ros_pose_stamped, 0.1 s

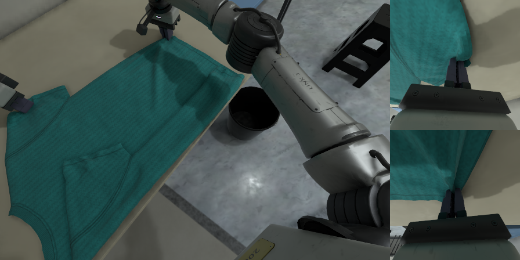R 732 -307 16, 5 -9 -99, 88 48 0, 5. L 730 198 20, 5 -10 -99, 89 45 0, 2. Base. Head -37 66. Camera 208 -36 466, 32 -24 -92, -60 -80 0
right_pose: {position: {x: 0.7317, y: -0.3066, z: 0.0162}, orientation: {x: 0.508, y: 0.860, z: -0.025, w: 0.045}}
right_gripper: {position: 0.0045}
left_pose: {position: {x: 0.7297, y: 0.1983, z: 0.0198}, orientation: {x: 0.522, y: 0.851, z: -0.029, w: 0.048}}
left_gripper: {position: 0.0021}
base: {forward: 0.0000, left: 0.0000, turn_left: 0.000}
head: {pan: -0.648, tilt: 1.157}

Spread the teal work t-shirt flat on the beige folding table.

right_pose: {position: {x: 0.7280, y: -0.3069, z: 0.0177}, orientation: {x: 0.514, y: 0.857, z: -0.024, w: 0.035}}
right_gripper: {position: 0.0000}
left_pose: {position: {x: 0.7213, y: 0.1956, z: 0.0351}, orientation: {x: 0.530, y: 0.847, z: -0.023, w: 0.035}}
left_gripper: {position: 0.0000}
